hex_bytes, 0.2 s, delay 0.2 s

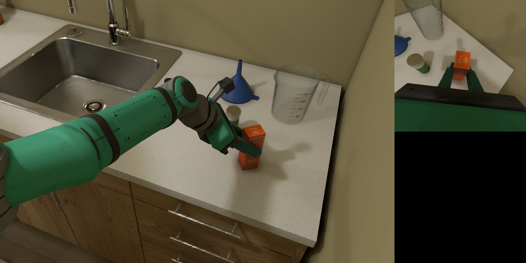R 150 608 572, 67 71 21, 30 0 -95, 35. Camera 678, 2 70 71, 100 -2 0

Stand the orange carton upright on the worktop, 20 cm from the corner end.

8028048048048017FBC03
